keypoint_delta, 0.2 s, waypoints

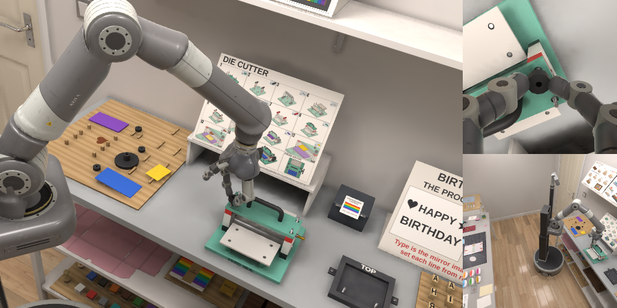R 132 850 925, -2 100 4, -56 -4 83, 19, tips 0 -23 176, 30 100 175, 0 19 177, -30 94 176. Camera 1011, 9 60 79, 99 -15 0

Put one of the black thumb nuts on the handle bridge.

R500504501494500512510501488t500508498i500500500m500490497r500500500
